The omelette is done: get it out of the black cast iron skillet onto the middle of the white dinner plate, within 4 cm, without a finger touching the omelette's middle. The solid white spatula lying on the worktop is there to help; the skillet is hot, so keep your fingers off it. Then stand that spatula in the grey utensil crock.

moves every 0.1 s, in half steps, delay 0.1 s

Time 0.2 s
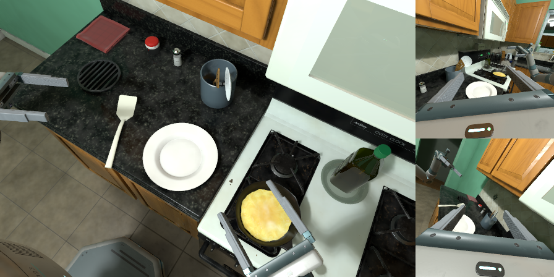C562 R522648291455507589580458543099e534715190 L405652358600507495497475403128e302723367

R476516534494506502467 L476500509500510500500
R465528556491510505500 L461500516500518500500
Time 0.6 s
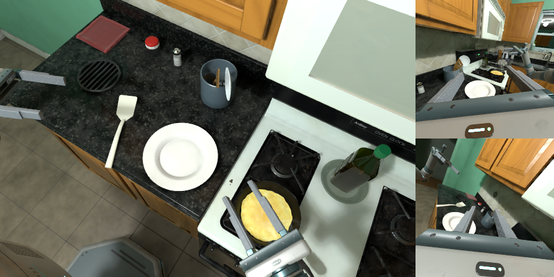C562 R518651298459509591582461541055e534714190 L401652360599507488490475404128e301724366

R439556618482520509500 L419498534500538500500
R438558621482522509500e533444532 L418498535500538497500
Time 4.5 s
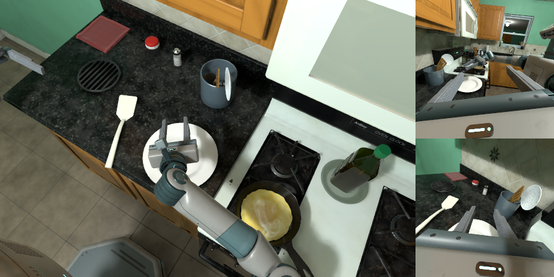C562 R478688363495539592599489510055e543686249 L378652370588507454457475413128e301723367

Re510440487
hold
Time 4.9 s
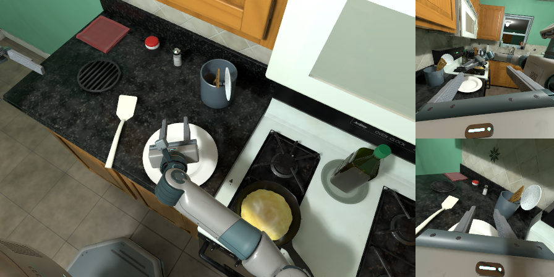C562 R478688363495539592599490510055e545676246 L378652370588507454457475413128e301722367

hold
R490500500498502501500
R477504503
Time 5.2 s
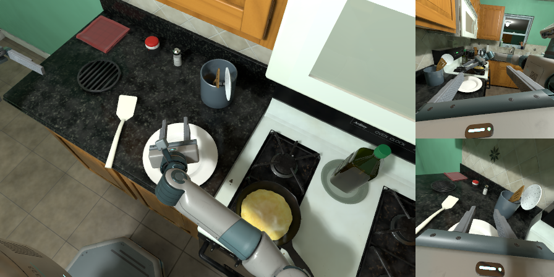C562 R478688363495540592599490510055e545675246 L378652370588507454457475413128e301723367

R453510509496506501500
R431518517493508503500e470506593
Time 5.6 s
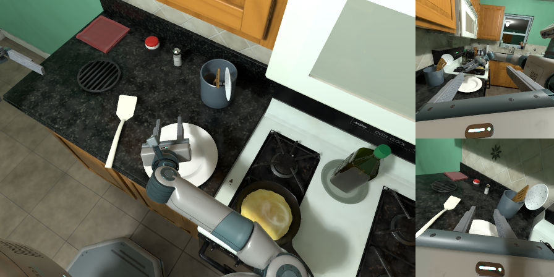C562 R472690365496542591599491508055e542676255 L378652370588507454457475413128e301723367

R373532520488518507500e412506665
R368536511487518506500
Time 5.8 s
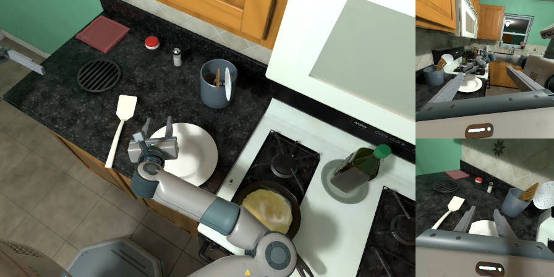C562 R463692367499545589600493504055e537676268 L378652370588507454457475413128e301723367

R367540497485518507500
R368544483487516506500
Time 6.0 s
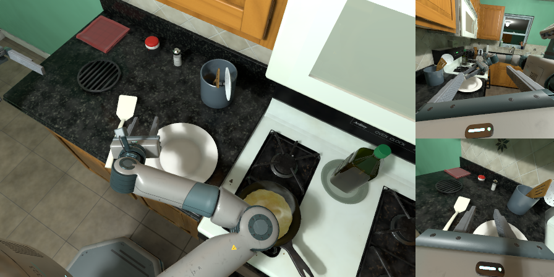C562 R451696369503548587600495499055e528677282 L378652370588507454457475413128e301723367

R378554470488514507500e385506613
R395562461491510505500e401480587
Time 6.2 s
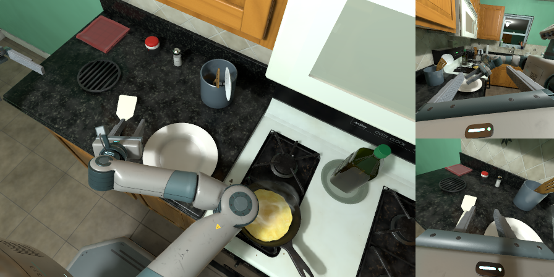C562 R440700368507552585600497494055e517678295 L378652370588507454457475413128e301723368

R415570458494508505500e420450567
R432578457494506502500e429446555
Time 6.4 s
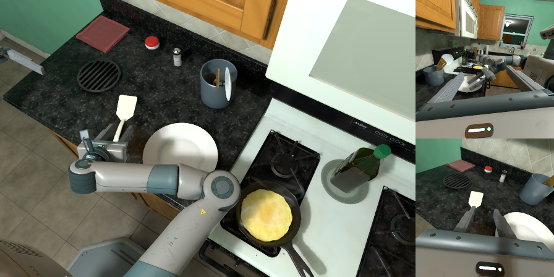C562 R430705366509555583600499490055e508678303 L378652370588507454457475414128e301723367

R447576463e437452546
R461564470e448468534
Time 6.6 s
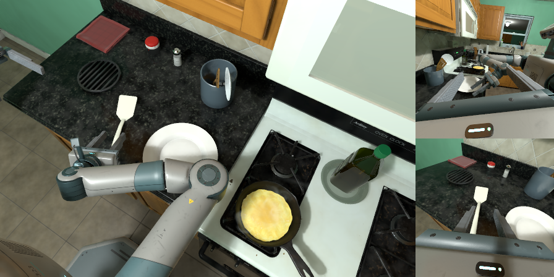C562 R423712362510556582599500489055e501673308 L378652370588507454457475413128e301723367

R474544477498502501500e465476523
R485528484e476482514
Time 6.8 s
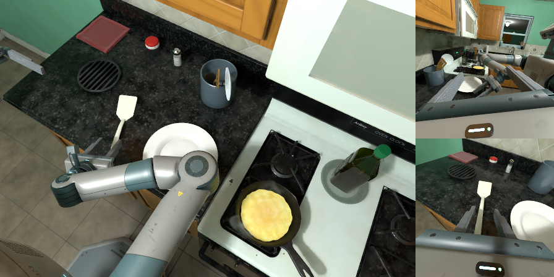C562 R419718359510557582599499488055e496670312 L378652370588507454457475413128e301723367

R491514489e482478509
Re491478505
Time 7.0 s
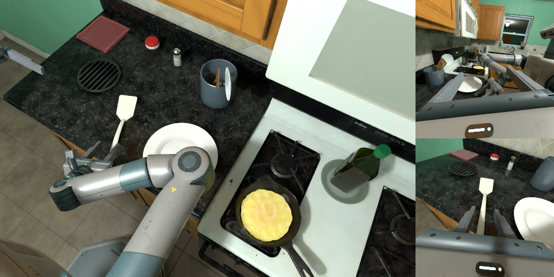C562 R418721358511557582599500487055e493668313 L378652370588507454457475413128e301723367

hold
hold
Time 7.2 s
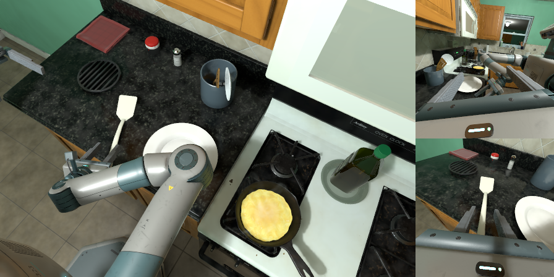C562 R417722358511557582599500487055e492666314 L378652370588507454457475413128e301723367

hold
hold
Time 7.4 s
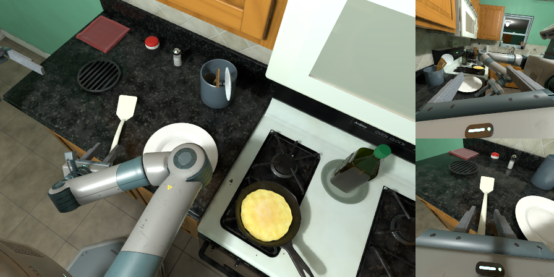C562 R417722358511557581599500487055e492665314 L378652370588507454457475413128e301723367

hold
hold
R502498496
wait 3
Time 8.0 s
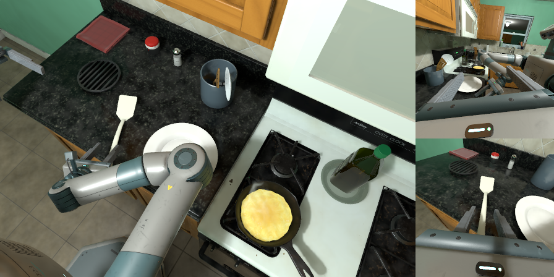C562 R417722357511557581599500487055e492665314 L378652370588507454457475413128e301723367

R503508503
R502518512
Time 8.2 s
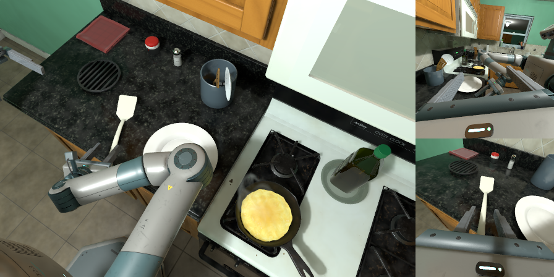C562 R417722357511557581599500487055e492665314 L378652370588507454457475413128e301723367

R505532522e506518498
R505540529e506522498
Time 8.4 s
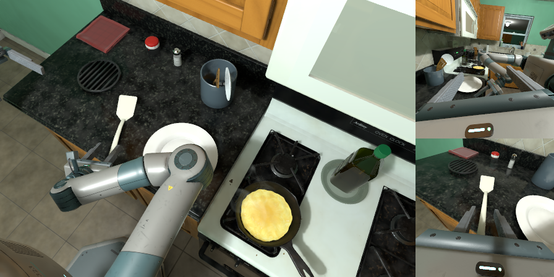C562 R417724359511557581599500487055e492666314 L378652370588507454457475413128e301723367

R505542529e506522498
R504538525
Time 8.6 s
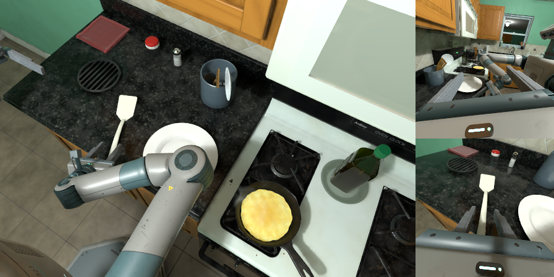C562 R418727362511557581599500487055e492668314 L378652370588507454457475413128e301723367

R503528516
R502518509
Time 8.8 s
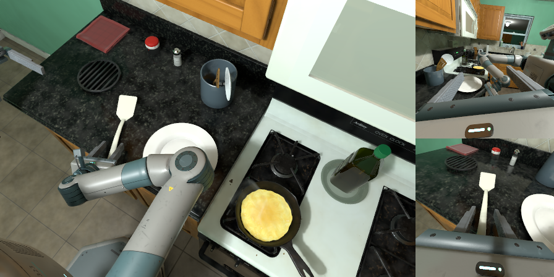C562 R418731364511557581599500487055e492670314 L378652370588507454457475413128e301723368

R501508504
hold
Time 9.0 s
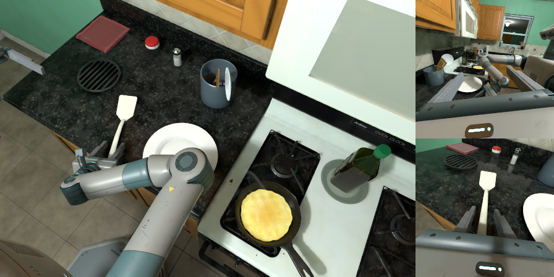C562 R418732365511557581599500487055e493671314 L378652370588507454457475413128e301723368

hold
hold
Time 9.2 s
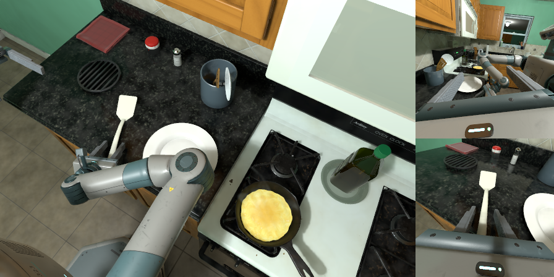C562 R418733365511557581599500487055e493672314 L378652370588507454457475413128e301723368

R500498497500500500460
R500498497500500500460
R500498497500500500460
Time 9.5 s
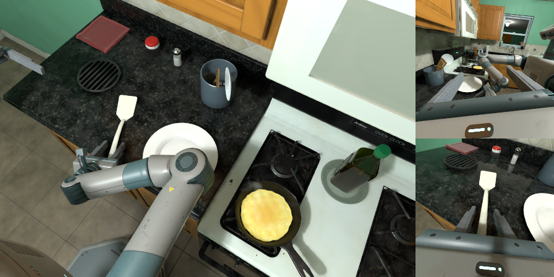C562 R418733365511557581599500487040e493672314 L378652370588507454457475413128e301723368

hold
hold
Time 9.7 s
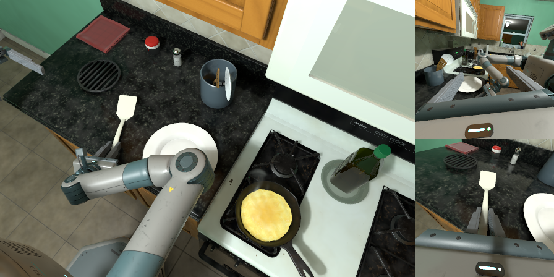C562 R418733365511557581599500487023e493672314 L378652370588507454457475413128e301723368

hold
R500488497
R500476497
R502456496
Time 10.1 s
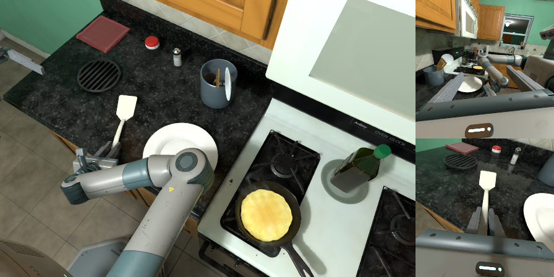C562 R418732365511557581599500487023e493672314 L378652370588507454457475413128e301723368

R503440495498502501500e505454496
R509418485491508502500e506436495
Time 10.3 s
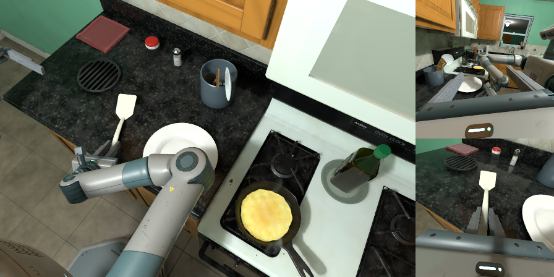C562 R418730365511558581599500487023e493670314 L378652370588507454457475413128e301723368

R517402473485518504500e501424494
R527396460478526505500e497398490
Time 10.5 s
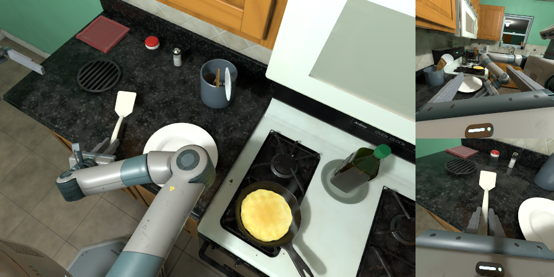C562 R419723365512559580599500486023e493665313 L378652370588507454457475413128e301723367

R537396450472536507500e498372481
R547394444466542512500e500350464
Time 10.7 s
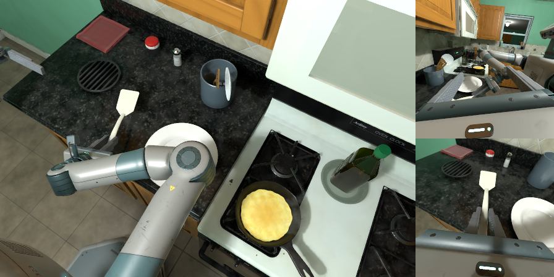C562 R421715362516564575598501479023e493657313 L378652370588507454457475413128e301723367

R555394438461550516500e511362453
R562398440461550518500e521366437
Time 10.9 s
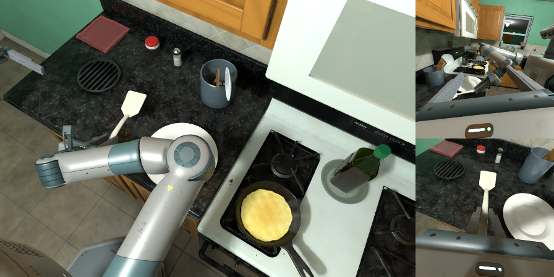C562 R425706358522571567595501468023e493645310 L378652370588507454457475413128e301723367

R565404443462550523500e533398432
R574406448464552526500e546430432
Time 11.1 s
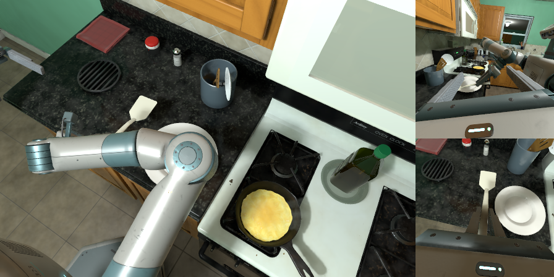C562 R430698353528579554589501454023e495633305 L378652370588507454457475413128e301723367

R580410449466552528500e554442426
R586416454467550529500e556446419
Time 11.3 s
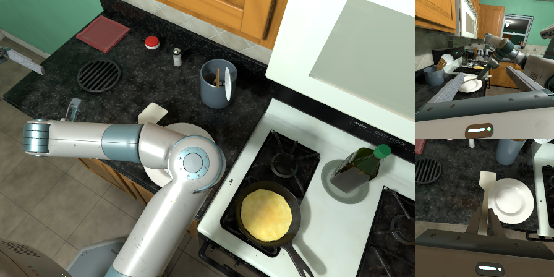C562 R436690348529587541581501441023e498625299 L378652370588507454457475413128e301723367

R590422456471548531500
R597428455475550533500
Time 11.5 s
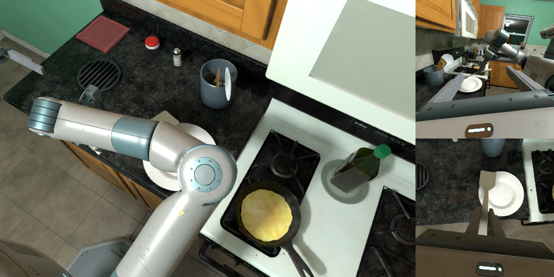C562 R443682345526593527571501429023e503621292 L378652370588507454457475413128e301723367

R607434455476550534500e572492414
R618440452478550536500e575492401
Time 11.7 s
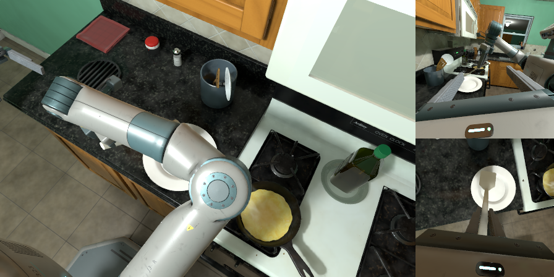C562 R451676341520597516560501420023e509619285 L378652370588507454457475413128e301723367

R622446451480550539500e575504399
R622452448484548538500
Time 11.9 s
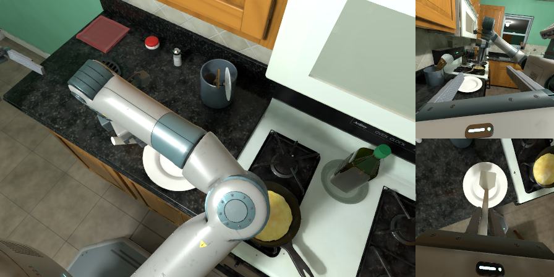C562 R461671338511599507547501412023e516618277 L378652370588507454457475413128e301723367

R622460448487548538500
R624466444492546537500
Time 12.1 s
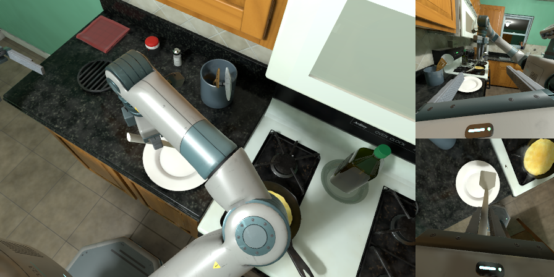C562 R471667334500600501533501406023e523619268 L378652370588507454457475413128e301723367

R627472441493546536500
R626476437496542537500
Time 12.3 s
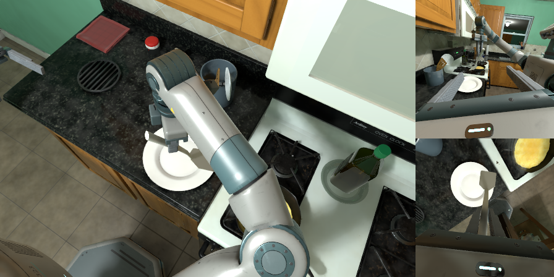C562 R482664329488599498519501402023e529623259 L378652370588507454457475413128e301723367

R624482434498540535500
R621486431501540533500
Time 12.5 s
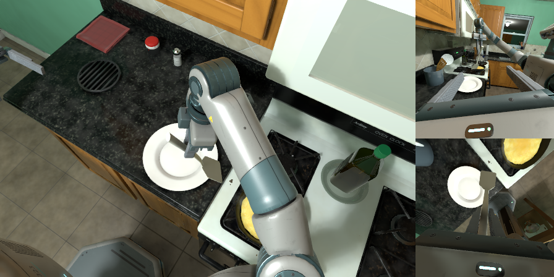C562 R493661325477597499506501400023e535627250 L378652370588507454457475413128e301723367

R619490430502540532500
R605490436503536529500
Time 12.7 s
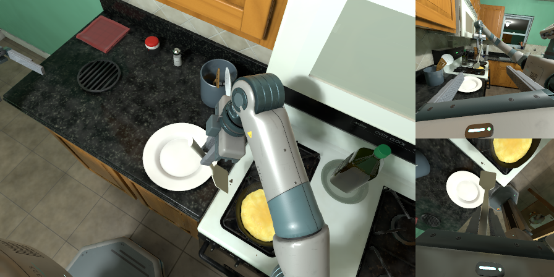C562 R504660319467594502494500400023e539632241 L378652370588507454457475413128e301723367

R587494443503528523500
R561496458503520516500
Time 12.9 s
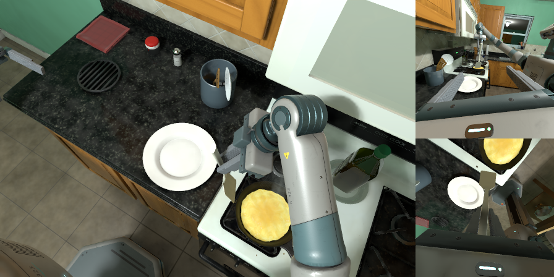C562 R513659313458591508482500402023e542636232 L378652370588507454457475413128e301723367

R539496472502514512500
R519496485
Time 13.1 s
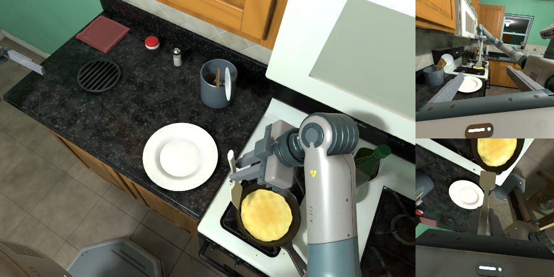C562 R520659309454588512476500403023e544639226 L379652370588507454457475413128e301723367

R509498492
hold
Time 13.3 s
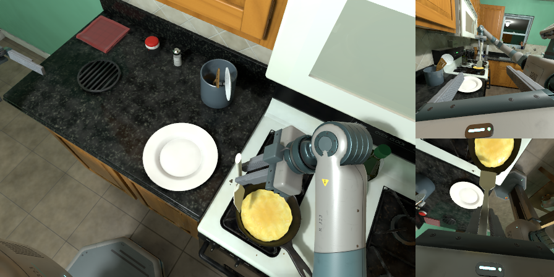C562 R522659308452587513473500404023e544640224 L378652370588507454457475413128e301723367

hold
hold
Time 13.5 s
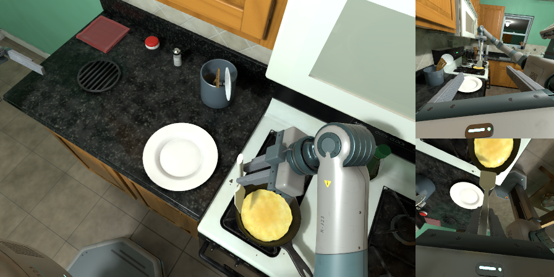C562 R523659308452587513472499404023e544640224 L378652370588507454457475413128e301723367

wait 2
R496498498
hold
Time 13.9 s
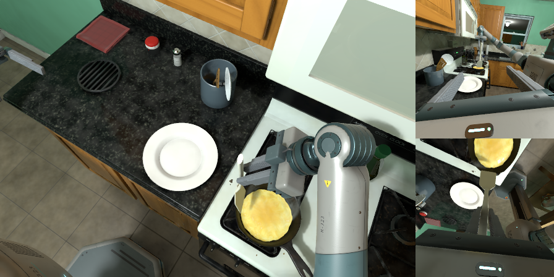C562 R523659308452587513472499404023e544640224 L378652370588507454457475413128e301723367

hold
hold
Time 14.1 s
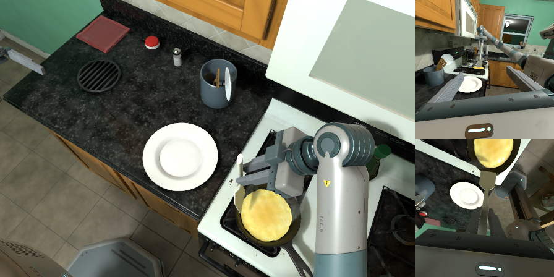C562 R523659308452587513473499404023e544640224 L378652370588507454457475413128e301723367

R497506497
R497518497e501504492
R499530496501502502500
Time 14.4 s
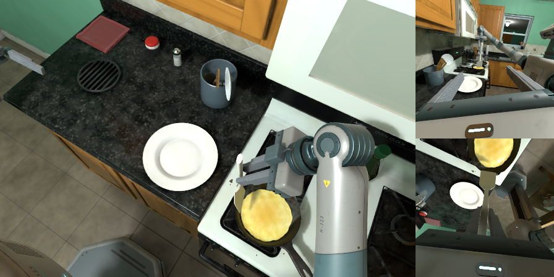C562 R523659308452587513473499404023e544640224 L378652370588507454457475413128e301723367

R499534496
R501538494
